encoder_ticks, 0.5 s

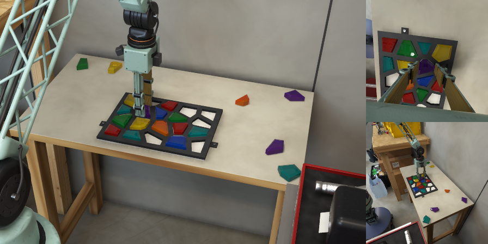R joints 5 45 105 0 30 86, 790 -72 894, 0 0 -100, 100 -2 0, 56. Torso joints 161. Camera -609 -572 1935, 77 20 -60, 27 -96 2
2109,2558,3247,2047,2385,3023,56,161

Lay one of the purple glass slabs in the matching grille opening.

2109,2560,3249,2048,2382,3023,71,161
